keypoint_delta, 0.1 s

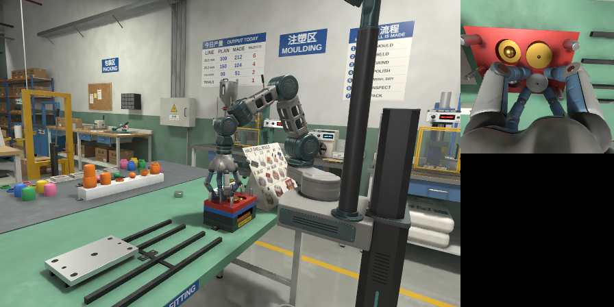R -17 299 945, 0 100 0, -97 0 -26, 41, tips 0 -30 157, 30 0 157, 0 30 157, -31 0 157. Base. Camera 1207, 1 15 99, 100 -5 0

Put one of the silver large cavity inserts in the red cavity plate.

R500500500504500501495500499t500498499i502500500m500503500r498500500 B500500500
